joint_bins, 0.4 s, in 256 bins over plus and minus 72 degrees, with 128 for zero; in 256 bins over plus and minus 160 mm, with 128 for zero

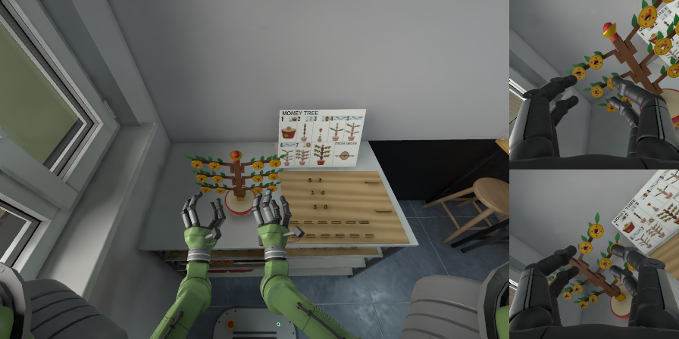R joints -53 -35 11 115 70 60 33, 437 -53 317, 100 2 7, 6 -67 -74, 50, tips 18 -33 147, 18 33 147, -18 33 147, -18 -33 146. L joints -26 -52 22 112 60 34 -29, 433 153 307, 100 2 6, 5 -73 -68, 50, tips 18 33 147, 18 -33 146, -18 -33 147, -18 33 147. Torso joints 812. Base. Head 0 52. Camera 105 0 891, 61 0 -79, 0 -100 0

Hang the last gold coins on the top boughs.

128 128 128 128 128 128 128 101 128 128 128 128 128 128 128 128 128 128 128 128 127 128 128 128 128 129 128 101 128 128 128 128 128 128 128 128 128 128 128 128 128 128 128 128 128 128
